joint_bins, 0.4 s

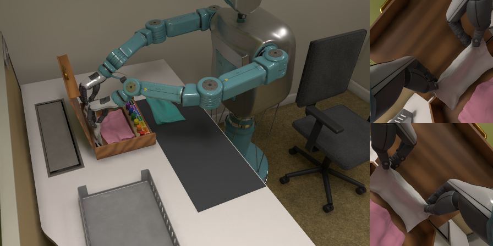R joints 96 9 -88 48 -134 42 -132, 790 -72 128, 29 3 -96, 94 15 30, 0, tips 16 39 125, 21 51 125, 8 49 126. L joints 93 10 -80 48 42 -44 44, 791 77 128, 30 -3 -95, -94 15 -30, 0, tips 14 -39 125, 21 -49 125, 3 -46 125. Torso joints 197. Base. Camera 918 1064 955, -36 -67 -65, -90 43 5

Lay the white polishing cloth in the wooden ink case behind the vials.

128 132 128 139 141 145 123 0 128 128 128 128 128 128 128 128 128 129 132 123 138 144 113 125 0 128 128 128 128 128 128 128 128 128 129 128 128 128
